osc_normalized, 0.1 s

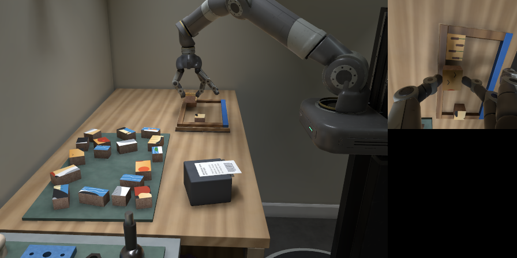R 550 -466 100, -5 0 -100, -100 -6 5, 42, tips 0 -34 176, 30 115 165, 0 31 178, -30 116 164. Base. Camera 457 1046 527, 5 -93 -37, -100 -5 0

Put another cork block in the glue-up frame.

[-0.004, -0.016, 0.004, 0.000, 0.000, 0.000, 0.64, 0.000, 0.000, 0.000, 0.000, 0.000, 0.000, 0.000, 0.000, 0.000, 0.000, 0.000, 0.000, 0.000, 0.000, 0.000]
